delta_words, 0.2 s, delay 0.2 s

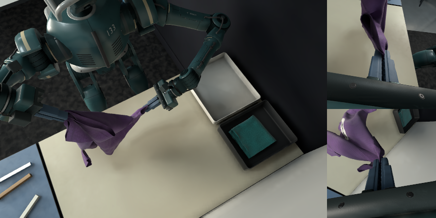R -279 567 229, 62 79 3, 77 -61 15, 3. L -87 868 383, -79 50 -34, -37 5 93, 3. Base. Camera 1807, -2 92 40, 100 2 0

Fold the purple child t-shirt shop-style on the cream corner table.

R left 11 down 48 near 12 tipaway 13 cw 8 tipright 4 close 3 L right 41 up 56 away 9 ccw 4 tipright 10 close 2 B500500500
